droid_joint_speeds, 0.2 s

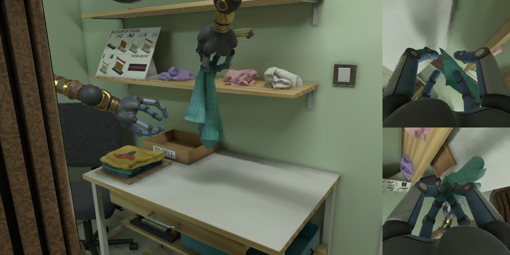R joints 54 109 -105 133 59 -31 -84, 624 -56 499, 43 52 -74, -88 5 -48, 3, tips 0 -13 174, 10 -2 172, -1 10 172, -10 0 173. L joints 79 71 -138 133 -23 -36 -30, 554 152 278, 74 -48 -48, 64 72 27, 59, tips 0 39 179, 39 0 179, 0 -40 179, -39 0 179. Torso joints 521. Base. Camera -357 -725 617, 76 59 -28, 61 -79 -4

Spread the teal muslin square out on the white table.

[-0.02, 0.00, 0.01, -0.01, 0.00, -0.01, 0.01, 1.00, 0.000, 0.000, 0.000, 0.000, 0.000, 0.000, 0.000, 0.000, 0.000, 0.000, 0.000, 0.000, 0.03, -0.07, -0.13, -0.15, -0.46, 0.18, -0.20, 0.70, 0.000, 0.000, 0.000, 0.000, 0.000, 0.000, 0.000, 0.000, 0.000, 0.000, 0.000, 0.000, 0.000, 0.000, 0.000, 0.00]
